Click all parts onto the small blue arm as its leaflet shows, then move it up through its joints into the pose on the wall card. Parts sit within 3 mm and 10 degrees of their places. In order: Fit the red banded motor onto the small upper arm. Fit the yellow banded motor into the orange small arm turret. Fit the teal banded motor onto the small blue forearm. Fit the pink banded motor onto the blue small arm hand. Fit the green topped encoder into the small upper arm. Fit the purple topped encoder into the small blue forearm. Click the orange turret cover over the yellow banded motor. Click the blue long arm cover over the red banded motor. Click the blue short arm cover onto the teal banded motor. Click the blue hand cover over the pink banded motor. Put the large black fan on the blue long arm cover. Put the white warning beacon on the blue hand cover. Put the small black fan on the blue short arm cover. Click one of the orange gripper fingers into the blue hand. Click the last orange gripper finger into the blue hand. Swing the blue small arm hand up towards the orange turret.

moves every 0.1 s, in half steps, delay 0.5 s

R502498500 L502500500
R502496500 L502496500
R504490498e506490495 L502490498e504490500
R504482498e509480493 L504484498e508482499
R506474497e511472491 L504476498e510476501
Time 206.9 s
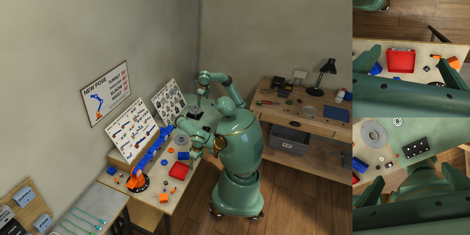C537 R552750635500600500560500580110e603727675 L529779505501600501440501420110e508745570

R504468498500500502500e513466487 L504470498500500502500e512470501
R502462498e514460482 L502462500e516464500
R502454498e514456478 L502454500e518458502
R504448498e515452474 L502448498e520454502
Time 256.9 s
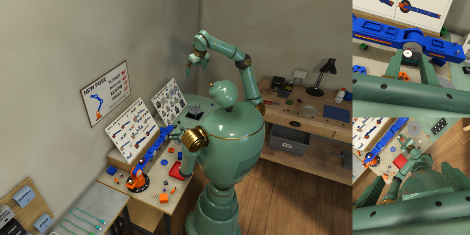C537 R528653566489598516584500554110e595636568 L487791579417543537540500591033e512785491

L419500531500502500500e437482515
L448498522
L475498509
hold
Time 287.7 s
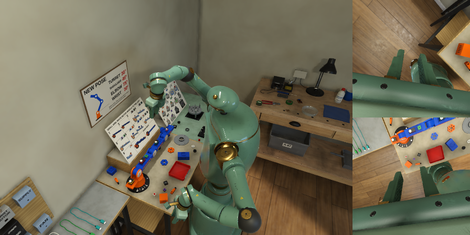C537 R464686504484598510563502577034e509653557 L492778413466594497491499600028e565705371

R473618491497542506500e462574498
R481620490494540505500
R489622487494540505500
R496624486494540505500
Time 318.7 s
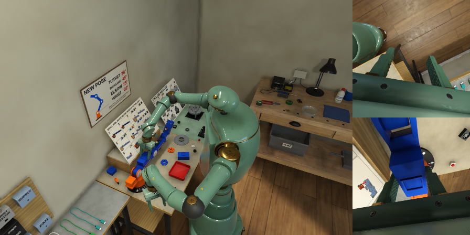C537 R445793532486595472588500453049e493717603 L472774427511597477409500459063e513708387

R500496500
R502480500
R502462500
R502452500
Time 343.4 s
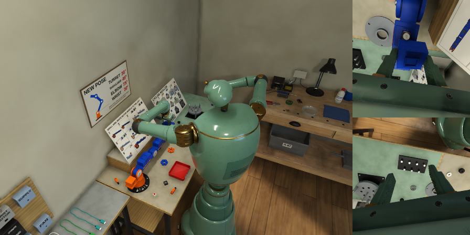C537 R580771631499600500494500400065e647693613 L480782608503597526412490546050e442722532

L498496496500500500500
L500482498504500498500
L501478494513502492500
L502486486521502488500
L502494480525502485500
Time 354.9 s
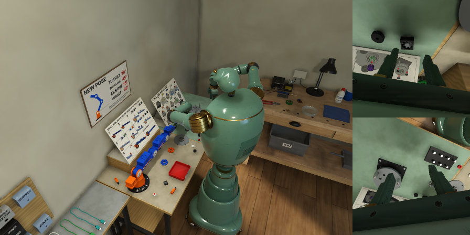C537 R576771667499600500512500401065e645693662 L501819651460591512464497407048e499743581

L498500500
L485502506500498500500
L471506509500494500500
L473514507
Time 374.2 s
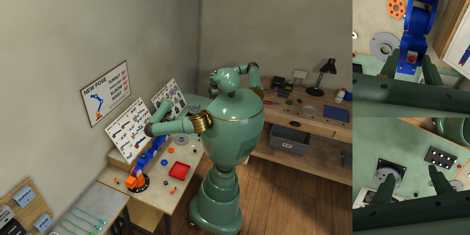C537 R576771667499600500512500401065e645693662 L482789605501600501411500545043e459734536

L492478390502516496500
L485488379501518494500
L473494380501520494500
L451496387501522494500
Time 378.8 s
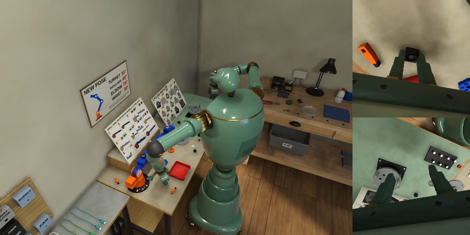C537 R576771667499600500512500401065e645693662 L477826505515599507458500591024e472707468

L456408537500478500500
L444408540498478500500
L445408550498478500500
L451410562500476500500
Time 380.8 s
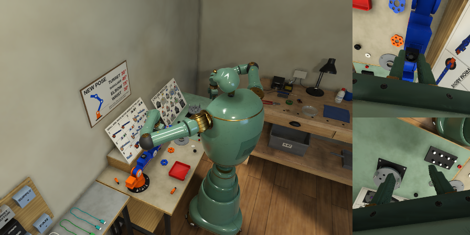C537 R576771667499600500512500401065e645693662 L465780573508599515411500545024e458717493

L495518494500498500500
L498516496
L500512498
L500510500
L500508500
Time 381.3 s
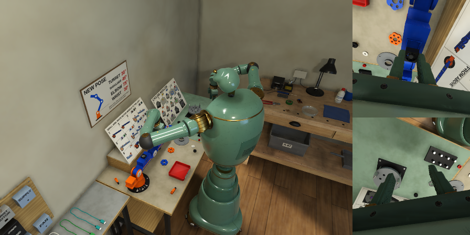C537 R576771667499600500512500401065e645693662 L465780573508599515411500545024e458718493

L502508500
L502508502
L502506502
L502506500
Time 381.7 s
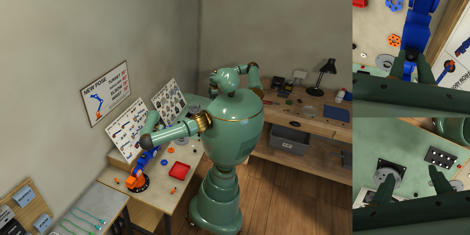C537 R576771667499600500512500401065e645693662 L464783573508599515410500545024e458718493

L502510500
L502512500
L502514500500500500500
hold
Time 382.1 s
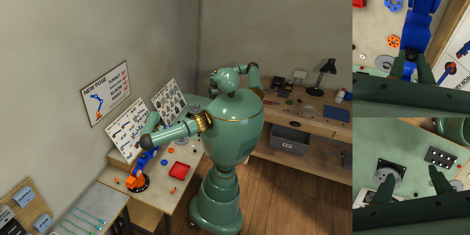C537 R576771667499600500512500401065e645693662 L464785573508599515410500545024e458719494

L502512500
L502508500
hold
hold
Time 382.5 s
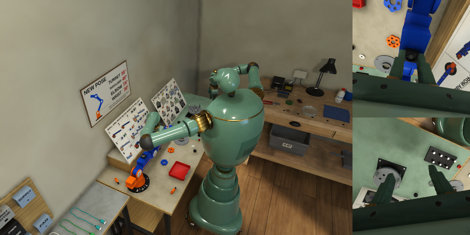C537 R577771667499600500512500401065e645693662 L464785573507598516410500544024e458719493

L502508500500500500516
hold
hold
hold
hold
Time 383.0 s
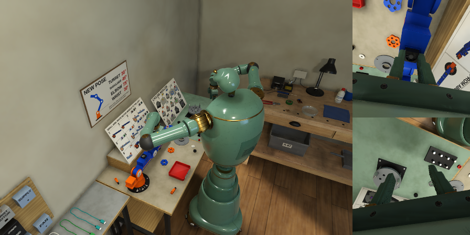C537 R576771667499600500512500401065e645693662 L464785573507598516410500544024e458719493

L500498500
L500496500
L500480498
L503464490
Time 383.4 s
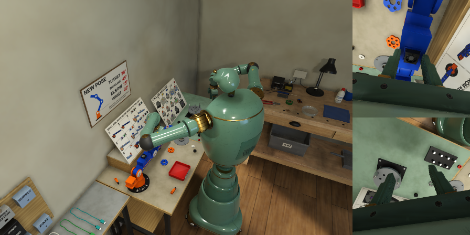C537 R576771667499600500512500401065e645693662 L464786573508598516410500545040e458719493

L512460460
L515466432498502500500
L494478406498504498500
L470488389500506498500
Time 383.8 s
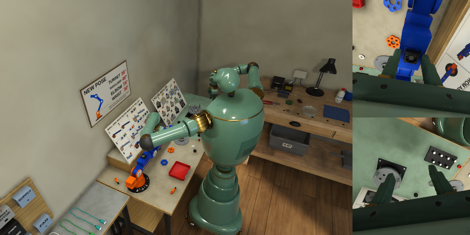C537 R576771667499600500512500401065e645693662 L464786573508598516410500545040e458719493

L464496379500506498500e563428415
L472498376500504500500e572438422
L482500375500504500500e577444429
L494504374498504500500e578450441
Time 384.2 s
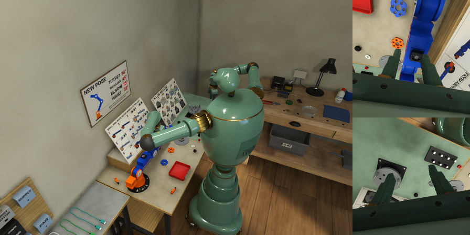C537 R576771667499600500512500401065e645693662 L466778563507599515411499545040e463709481

L506512375498504500500e581458447
L519524379500504500500e579470453
L534538388500504500500e572482462
L545550398498504500500e563494469
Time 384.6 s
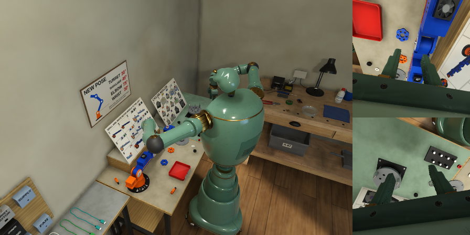C537 R576771667499600500512500401065e645693662 L459777537508599515413500549040e478695463

L557566415498506500500e548506477
L565578432e532516482
L571584450500504500500e519526486
L576586463498504500500e507532489
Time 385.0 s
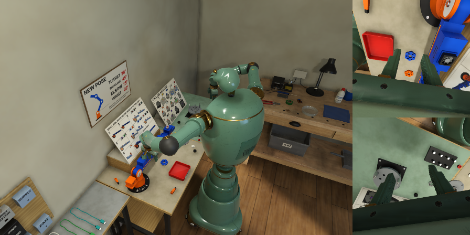C537 R576771667499600500512500401065e645693662 L461781510508599515414499551040e495688452

L574586474498506500500e499544492
L564580477e503550492
L542564475500504500500e500542496
L519544476e498526498
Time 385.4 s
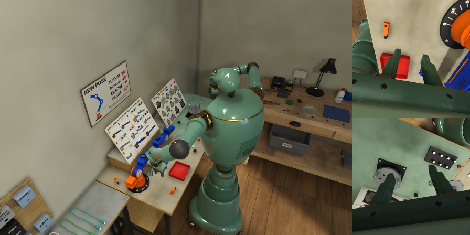C537 R576771667499600500512500401065e645693662 L473797492508599514416500554040e503691448

L506524483e498516500
hold
hold
hold
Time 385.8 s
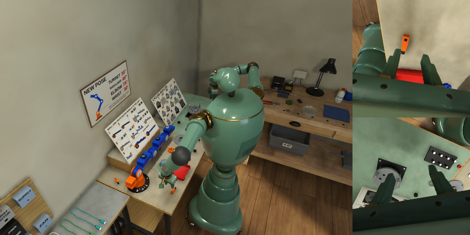C537 R576771667499600500512500401065e645693662 L488815487509599513418500557040e503701446

L497514506498500500493e477510509
L495530513496498500500e406502545
L497536512e377494566
L505530509e402504563
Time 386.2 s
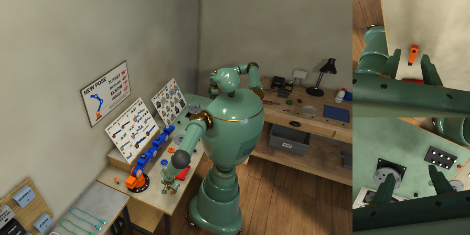C537 R576771667499600500512500401065e645693662 L489820484509599513418500558040e503703446

L506516503e452508536
L506504499502500500500e483504512
Le500500500
L500500500
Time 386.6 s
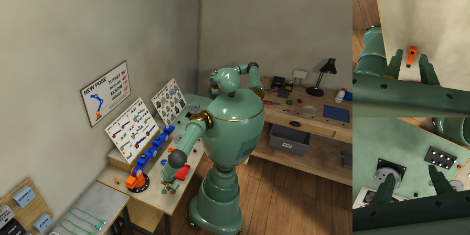C537 R577771667499600500512500401065e645693662 L488824486508599512418500557033e487703454

hold
hold
L500500500500500500467
hold
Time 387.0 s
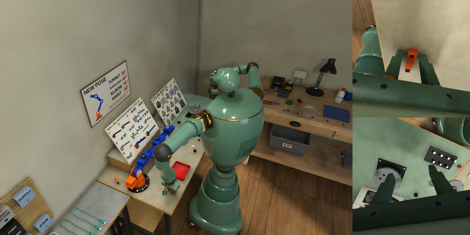C537 R577771667499600500512500401065e645693662 L489827486509599513418500557033e481704459

hold
hold
hold
hold
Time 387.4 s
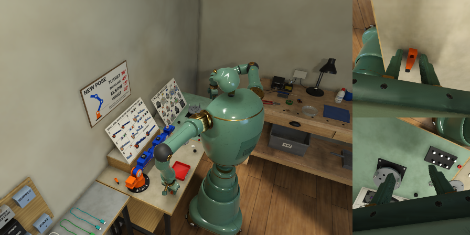C537 R576771667499600500512500401065e645693662 L489828487509599513418500557033e481704459

L500496498
L500482498
L502464500
L502452502
L500446502
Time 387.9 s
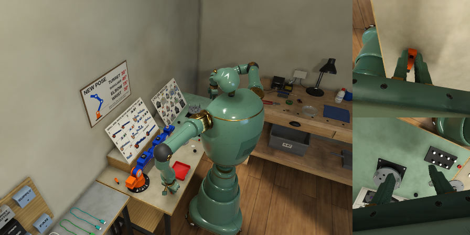C537 R576771667499600500512500401065e645693662 L489828487509599513418500557014e481704459

L500432500e517434504
L500422500e515418512
L500430500e508426521
L500450500e502444522
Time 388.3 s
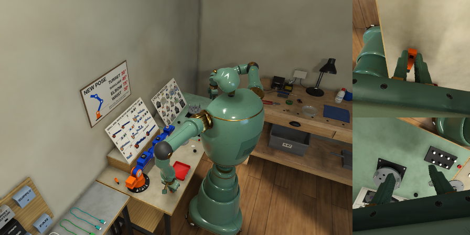C537 R576771667499600500512500401065e645693662 L489821487509599512418500557014e482698459

L500474500e502472514
L500492500e500490504
hold
hold
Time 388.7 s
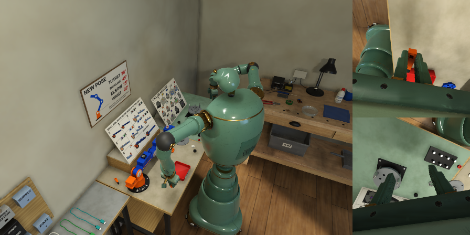C537 R576771667499600500512500401065e645693662 L489806486509599512418500557014e485682461

hold
L500498502
L499500506
L495500511502500498500
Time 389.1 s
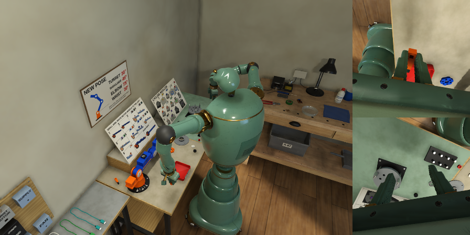C537 R576771667499600500512500401065e645693662 L489803487509599512418500558014e485678463

L494502517
L492504523504498498500
L491504529506498497500e472506523
L489502531506498497500
L490502533506498495500
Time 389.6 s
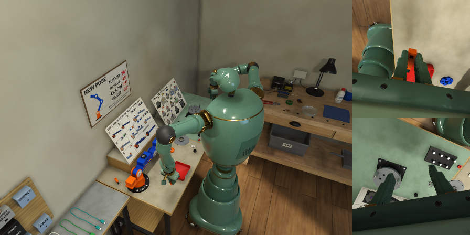C537 R576771667499600500512500401065e645693662 L489803488509599513418500558014e484678464

L492502537508498495500
L492500541508498495500e468504534
L491500545508498495500e466504538
L491498549509496495500e466504540
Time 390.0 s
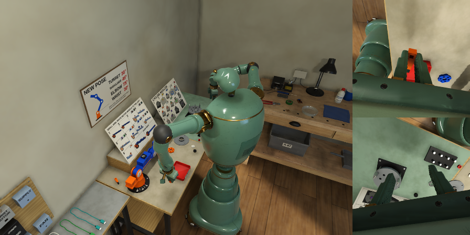C537 R576771667499600500512500401065e645693662 L487803493511598516418500557014e479679468

L492496559511496493500
L496494571515496490500
L497490585519496490500
L500484593519496490500e484510522
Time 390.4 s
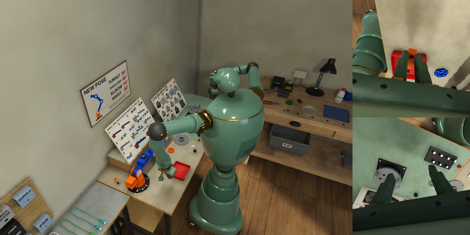C537 R576771667499600500512500401065e645693662 L485804502515597521417501556014e472680475

L506478592521496488500e491510511
L510474585521498488500e496512500
L515472581521500488500e499516490
L518470574521500488500e502520482
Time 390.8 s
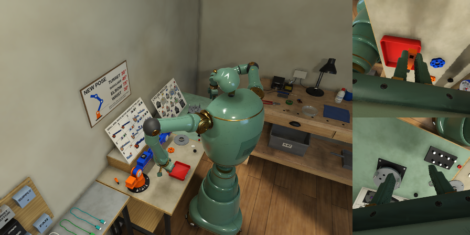C537 R576771667499600500512500401065e645693662 L484803516520593530415501553014e466682484

L522468568521502488500e504524479
L523466564521504488500e507530473
L527468557519506488500e509538469
L528470551519508488500e510544465
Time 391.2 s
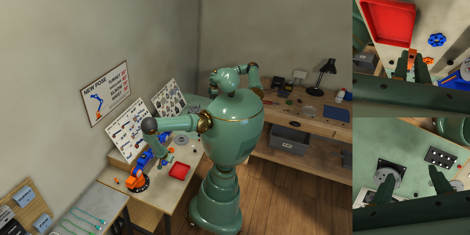C537 R576771667499600500512500401065e645693662 L486798535527586544415501552014e464684485

L525472542515508490500e509540473
L524476532513508491500e508536479
L523478528511508491500e506534483
L523480526511510491500e503534490
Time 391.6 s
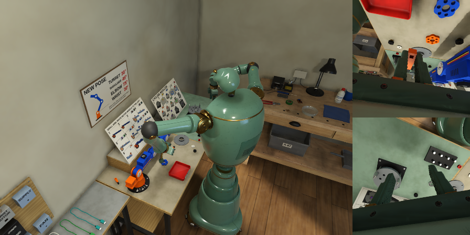C537 R576771667499600500512500401065e645693662 L491791550536575555416501554014e465690480

L523480522511510491500e501526492
L522480520511510491500e500526498
L524478519511512491500e498526500
L528478521513514491500e494526505
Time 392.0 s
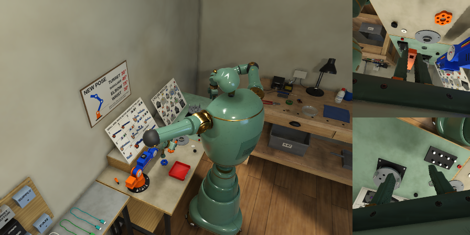C537 R576771667499600500512500401065e645693662 L496786558545566560419501559014e467698475

L530476519515518488500e489526513
L536474518514522484500e490526517
L536472516514524482500
L533476510512524485500
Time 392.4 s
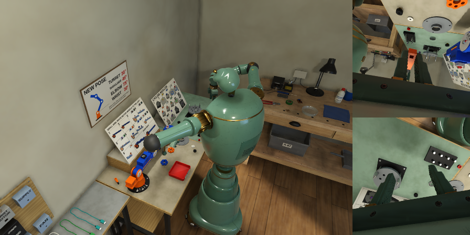C537 R576771667499600500512500401065e645693662 L501782563554558561424502565014e467704474

L525482507511520487500
L517490504507514491500
L510494503503508494500
L506496499502504496500
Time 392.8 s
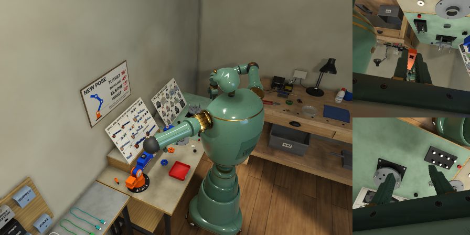C537 R576771667499600500512500401065e645693662 L508776567568546558435501576014e465710478

hold
hold
hold
hold
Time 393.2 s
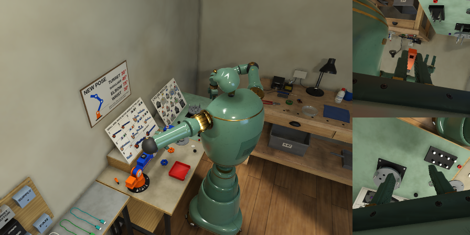C537 R576771667499600500512500401065e645693662 L513773569578536551445501584014e463714481

L504498500498504502500
L508498501497508506500
L510498503495512509500
L512498501493516513500
L514500500492520519500
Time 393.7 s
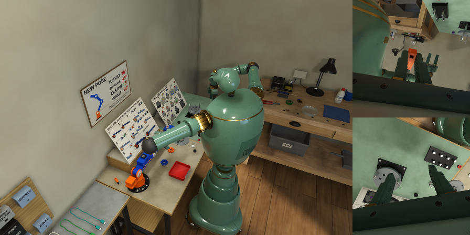C537 R576771667499600500512500401065e645693662 L513773569579535550446502584014e463714481

L512502501491522523500
L504506504487522530500
L493512511486516536500
L480516518487508542500
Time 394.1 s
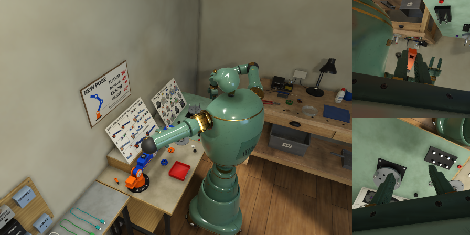C537 R576771667499600500512500401065e645693662 L515773569581541542454502589014e462715483

L465514530485496546500
L450510542483480546500
L439504553481466546500e487514548
L433492564479454545500e487520562
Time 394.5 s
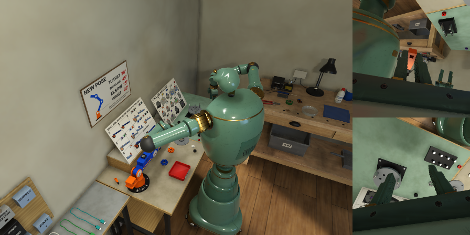C537 R576771667499600500512500401065e645693662 L516774570575561525467501594014e459718489

L433482568476444539500e487518578
L441472565477444531500e489512584
L450468556480450522500e493504579
L461466547482456516500e496498573
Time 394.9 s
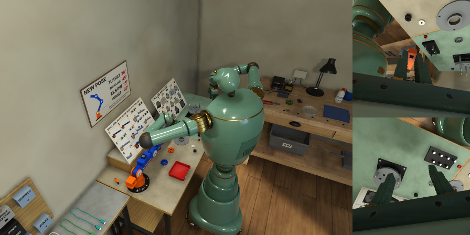C537 R576771667499600500512500401065e645693662 L506776579547585523455501589014e456720499

L470470536483464512500e499496564
L479474527487472509500e499494548
L486482520493482507500e502496536
L493490511496490502500
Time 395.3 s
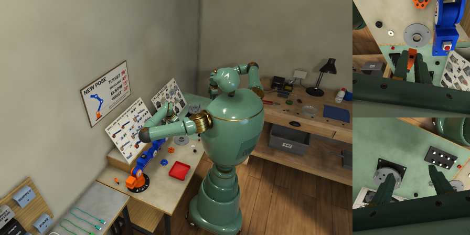C537 R576771667499600500512500401065e645693662 L494771593518596521424500565014e454722515

L498496502
hold
hold
L496500523
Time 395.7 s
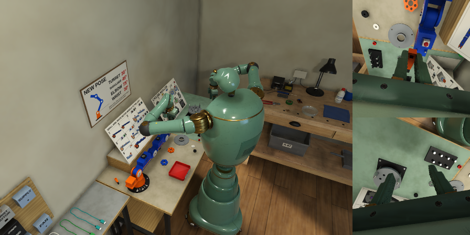C537 R576771667499600500512500401065e645693662 L489765599507599514411500547014e454721526

L489502549
L486522570
L484546576
L487572560
L490588539502500502500
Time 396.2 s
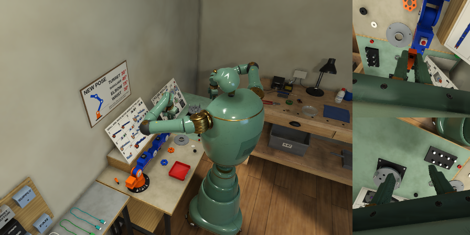C537 R576771667499600500512500401065e645693662 L488765600507599514411500545014e455721529

L494580523
L498556514
L499528506
hold
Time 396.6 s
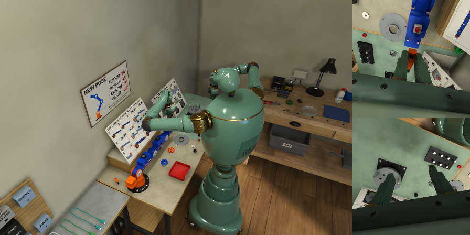C537 R576771668499600500512500401065e645693662 L485772615508599513411501545014e458726540

L500500500
hold
hold
L502510498
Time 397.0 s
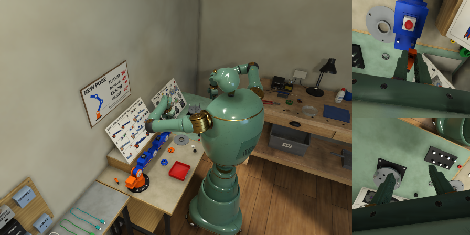C537 R576771667499600500512500401065e645693662 L484787620507599513411501545014e461732543

L504520496502500498500
L502520496
L500514498
L500510500
L502508500
